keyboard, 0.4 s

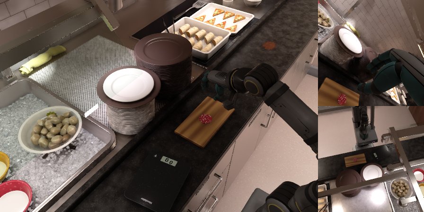R 137 609 671, -10 95 29, -59 -29 76, 36, tips 13 15 105, 18 64 106, 3 64 105. Camera 1821, -3 70 71, 100 4 0

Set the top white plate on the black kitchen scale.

> a11 f3 w21 i5 e2 j2 x9 thumb 0 3 0 index 0 -4 -1 middle 0 -7 -1
